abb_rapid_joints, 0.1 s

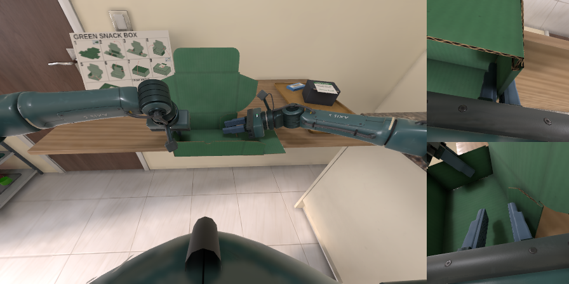R joints 84 49 -99 91 -20 32 -83, 538 -74 936, 22 91 -34, 97 -24 -1, 31. L joints 94 35 -93 111 -117 80 -103, 516 101 936, 52 -1 -86, 2 100 0, 6. Torso joints 328. Base. Camera 111 -4 1261, 73 -3 -68, -5 -100 0
T_ROB_R: MoveAbsJ [84.0,48.8,-99.0,91.4,-20.4,32.4,-82.9], vmax, fine, tool0;
T_ROB_R: g_MoveTo 31.5;
T_ROB_L: MoveAbsJ [94.3,34.8,-93.1,110.5,-117.2,80.3,-102.6], vmax, fine, tool0;
T_ROB_L: g_MoveTo 5.8;
Set_torso [327.8];
Set_base [0.0,0.0,0.0];

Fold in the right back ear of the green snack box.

T_ROB_R: MoveAbsJ [83.9,48.7,-98.9,90.9,-20.4,32.8,-83.0], vmax, fine, tool0;
T_ROB_L: MoveAbsJ [93.7,34.7,-93.6,110.2,-117.5,79.7,-102.6], vmax, fine, tool0;
T_ROB_L: g_MoveTo 0.0;
Set_base [0.0,-0.2,0.0];
